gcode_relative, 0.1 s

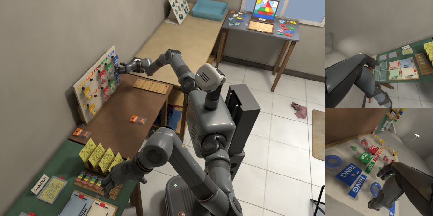R 506 -753 1005, 87 -48 0, 48 87 3, 72, tips 17 1 124, 27 89 125, 6 90 125, -16 90 121. L 467 386 1355, 0 0 -100, -100 0 0, 96, tips 17 13 122, 29 -106 123, 6 -107 125, -18 -107 121. Base. Camera 414 777 2098, -11 -69 -71, -99 15 1

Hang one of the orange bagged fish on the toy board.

T1 G91 G1 X-9.5 Y8.0 Z-1.8 A0.3 B0.4 C-0.5 S87.6
T1 M100 (thumb) 0.0 1.4 0.1
